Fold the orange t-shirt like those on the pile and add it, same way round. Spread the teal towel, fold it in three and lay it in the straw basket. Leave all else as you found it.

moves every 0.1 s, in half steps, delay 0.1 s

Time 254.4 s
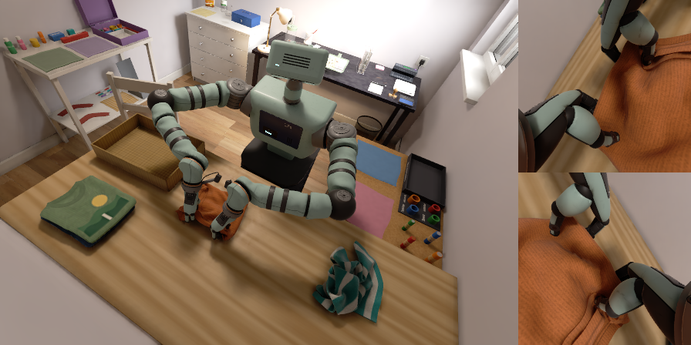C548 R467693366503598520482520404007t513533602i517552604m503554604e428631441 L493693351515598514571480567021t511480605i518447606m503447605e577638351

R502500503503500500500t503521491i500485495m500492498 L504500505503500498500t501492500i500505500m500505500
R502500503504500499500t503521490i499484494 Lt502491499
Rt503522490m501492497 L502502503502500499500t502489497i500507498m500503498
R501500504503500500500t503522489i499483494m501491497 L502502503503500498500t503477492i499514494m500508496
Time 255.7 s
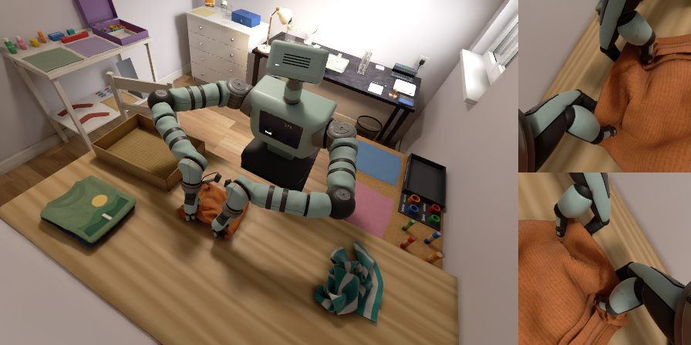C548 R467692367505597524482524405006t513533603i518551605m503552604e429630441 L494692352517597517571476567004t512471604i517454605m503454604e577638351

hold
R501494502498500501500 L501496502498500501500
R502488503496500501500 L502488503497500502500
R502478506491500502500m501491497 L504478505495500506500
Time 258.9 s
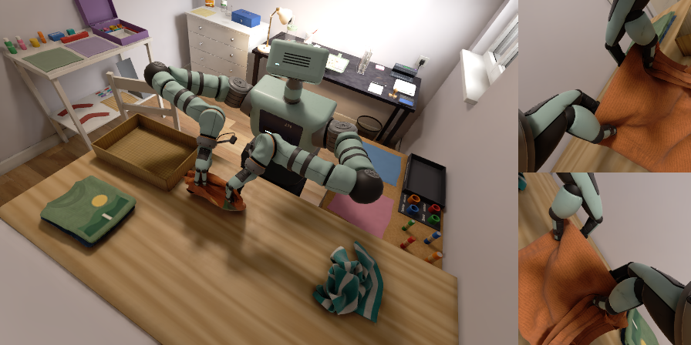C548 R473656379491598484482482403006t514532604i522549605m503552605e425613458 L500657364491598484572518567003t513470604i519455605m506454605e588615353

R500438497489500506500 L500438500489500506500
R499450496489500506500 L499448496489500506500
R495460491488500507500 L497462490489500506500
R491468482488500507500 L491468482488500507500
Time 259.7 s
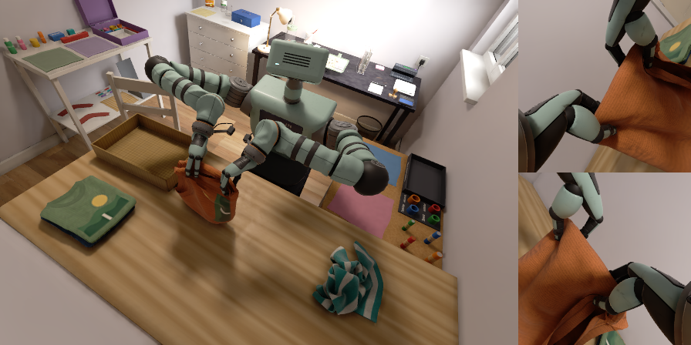C548 R469640370483594469484466407005t514532604i522549605m503552605e426610458 L495641355483593469570534563003t513470604i519455605m506454605e588611354

R470482445489500506500 L470482442488500507500
R470488445489500506500e506510478 L471488444489500506500
R472492448489500506500e504512479 L474492450491500505500
R479492460491498505500 L479494460492500506500
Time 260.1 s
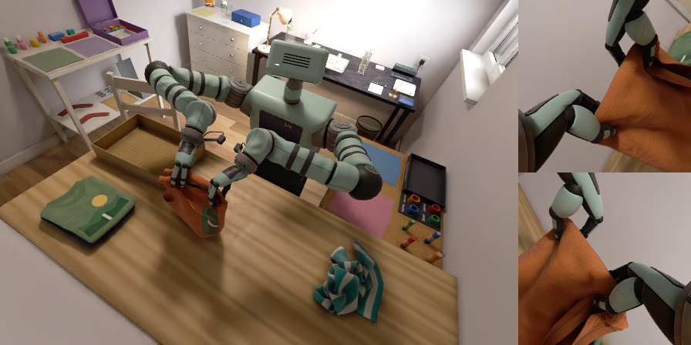C548 R461637355479590461486458410005t514532604i523549605m503552605e427613452 L487638341480590461568542560003t513470604i519455605m506454605e585616353

R486494473 L486494473
R496496488497500502500 L494496489497502502500
hold
R502496503
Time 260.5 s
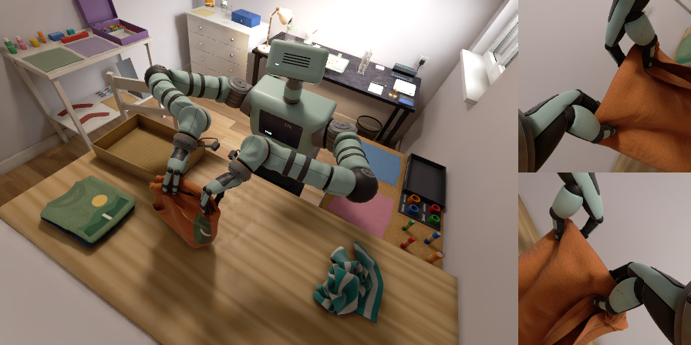C548 R459637351477588459487456411005t514532604i523549605m503552605e427614451 L485637337478588459568544559003t513470604i519455605m506454605e584617353

hold
R501498502 L501498502
hold
hold
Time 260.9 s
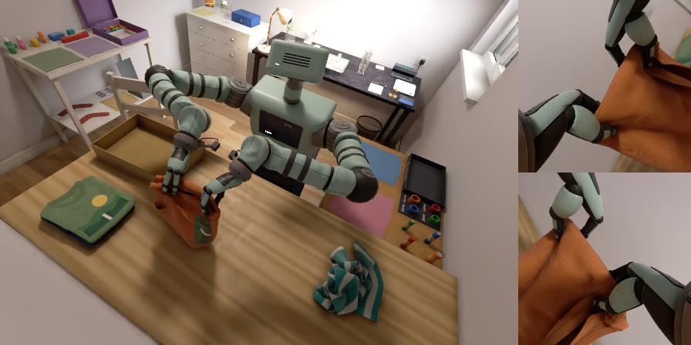C548 R458637351477588459487456411005t514532604i523549605m503552605e427614451 L485637337477588459568545559003t513470604i519455605m506454605e584617353

hold
hold
hold
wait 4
R510490513503500498500 L510490513503500498500
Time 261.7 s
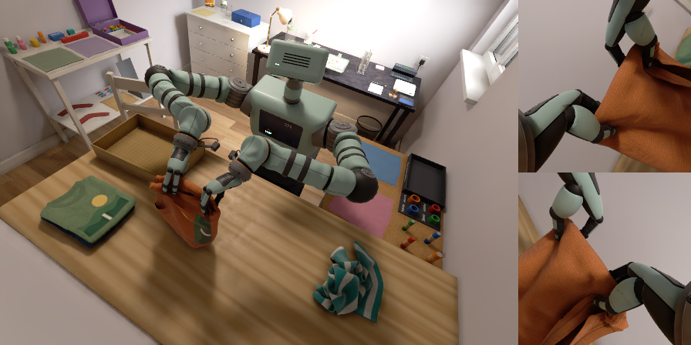C548 R459637351477588459487456411005t514532604i523549605m503552605e427614451 L485637337477588459568545559003t513470604i519455605m506454605e584617353

R520484525506500495500 L520484525508500497500
R529478541511500494500 L528478539511500494500
R536474550514500492500 L535474549512500493500
R536476553515500493500 L537476555514500492500
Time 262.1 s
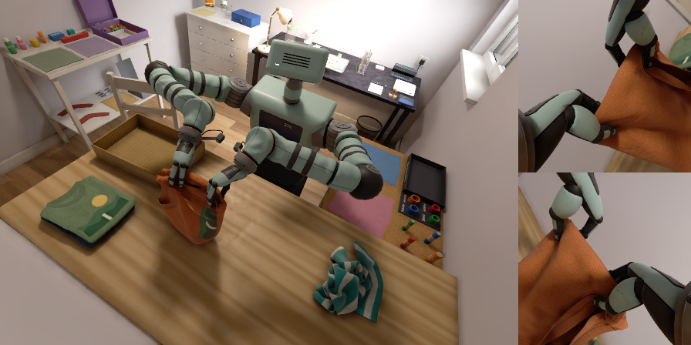C548 R463634358481592465485462409005t514532604i523549605m503552605e428611452 L489635343481591465569538561003t513470604i519455605m506454605e586614354

R536480553515500493500 L537480555515500491500
R536484553515500491500 L535484554515500491500
R535488554515500491500 L533486553517498492500
R535490554517500492500 L535490554518498491500
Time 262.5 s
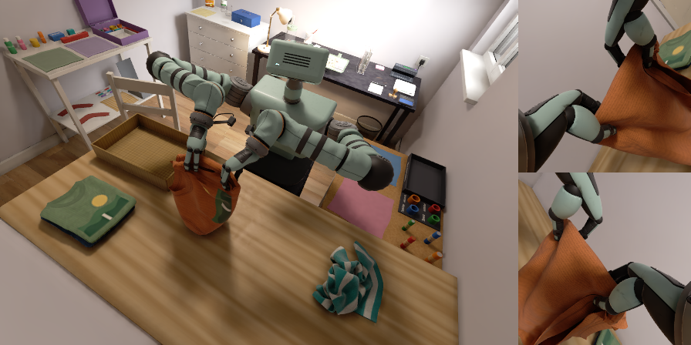C548 R472631372488596476483474405005t514532604i522548605m503552605e429603457 L498631357487596477571525566003t513470604i519455605m506454605e590605357

R536494556518500491500t503528486 L537494557517500489500
R539498563521500488500 L539498563519500488500
R538500569521500488500 L538500569521500488500
R537502567521500488500 L537502567523500487500
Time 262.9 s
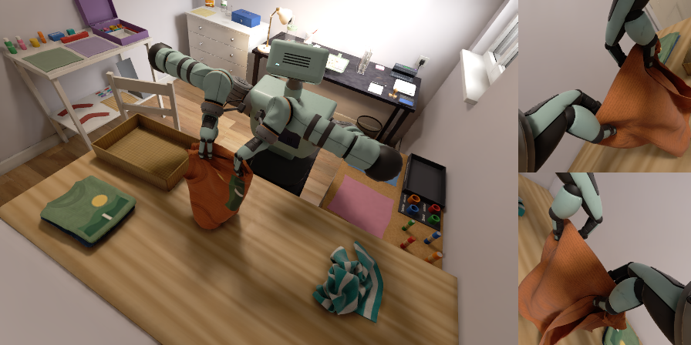C548 R480631386495599491482490402005t513531604i522548604m503551605e430598462 L507631371495599491572510568003t513470604i519455605m506454605e594599360

R533506563523500487500 L533506563523500487500
R524510544523500487500 L523510546521500488500
R513516523521498488500 L511518524521500488500
R501538502518498491500 L501538502518500491500
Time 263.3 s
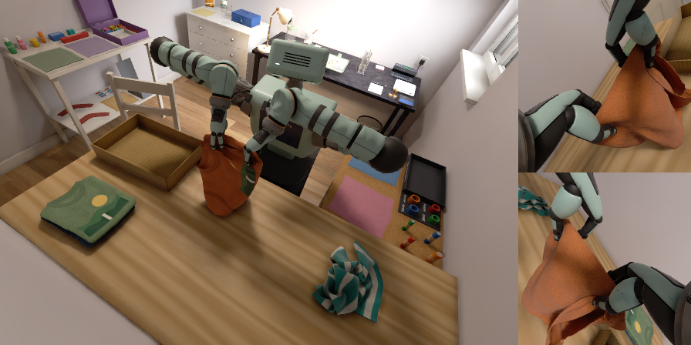C548 R486633396503600505481505402005t513531604i522547604m503551605e431596464 L512633381503600505572495569003t513470604i519455605m505455605e595596361

R495558486515500493500 L493558488515500493500
R491560479511500494500 L490560480512502493500
R486554475511500494500 L488554474511502494500
R482548471509500495500 L485548468509500495500
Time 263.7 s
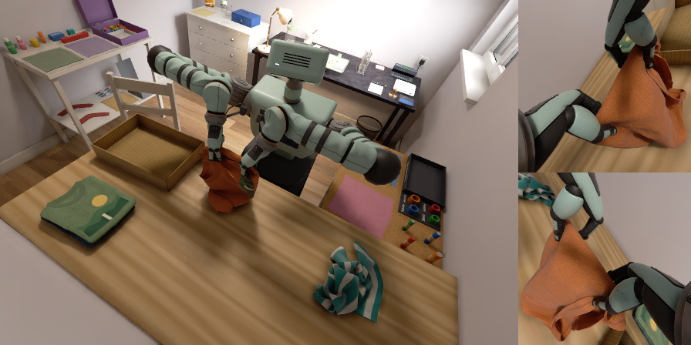C548 R484646393509598516482517403005t513531604i522547604m503550605e429601460 L510646378509598516572482567003t513470604i519455605m505455605e593602358

R481542462508500497500 L481542462508500497500
R477538454508500497500 L476538456508500497500
R475538451506500495500 L475538451508500497500
R472538451506500495500 L474538450506500495500
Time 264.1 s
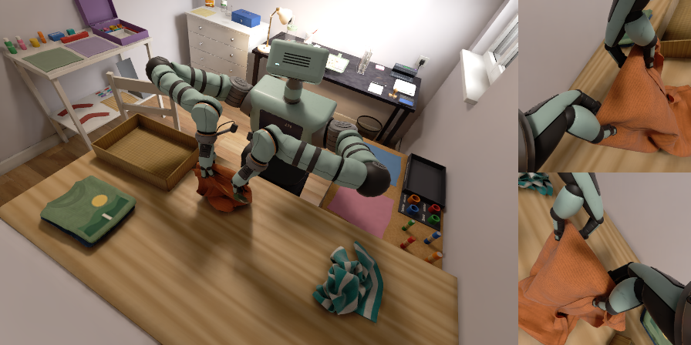C548 R478657382513596523483525405005t513531605i522547604m503550604e428610452 L505657368513596523571475565003t513470604i519455605m505455605e588614353

R473538452508500497500 L475538451506498495500
R476538456506500498500 L476538456506500498500
R478540459503500498500 L478540459504500499500
R479542460503500498500 L479542460503500498500
